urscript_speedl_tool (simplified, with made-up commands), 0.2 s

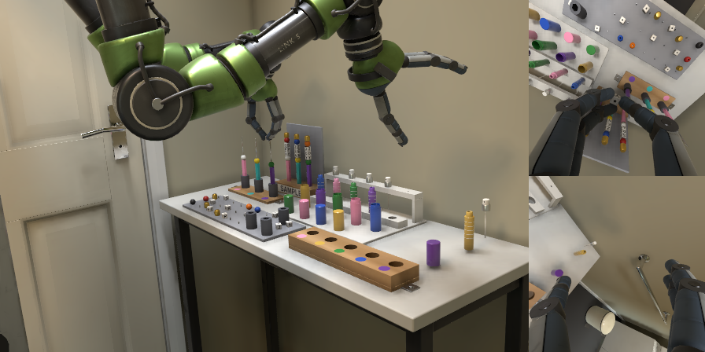R 268 116 927, 77 58 26, 61 -79 -5, 126, tips 0 -75 146, 12 74 147, -12 74 147. L -8 225 1381, 10 99 1, -84 8 53, 3, tips 0 11 145, 12 -12 146, -12 -6 145. Base. Camera 416, -2 24 97, 100 7 0

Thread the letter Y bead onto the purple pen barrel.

right: speedl(in_tool([0.000, 0.000, 0.000, 0.00, 0.00, 0.00]), a=5)
right: rq_move(0)
right: set_thumb([0.000, 0.000, 0.000])
right: set_index([0.000, 0.000, 0.000])
right: set_middle([0.000, 0.000, 0.000])
left: speedl(in_tool([-0.118, 0.047, -0.003, -0.10, 0.15, 0.00]), a=5)
left: rq_move(255)
left: set_thumb([0.000, 0.000, 0.000])
left: set_index([0.000, 0.000, 0.000])
left: set_middle([0.000, 0.000, 0.000])
set_base([0.000, 0.000, 0.00])
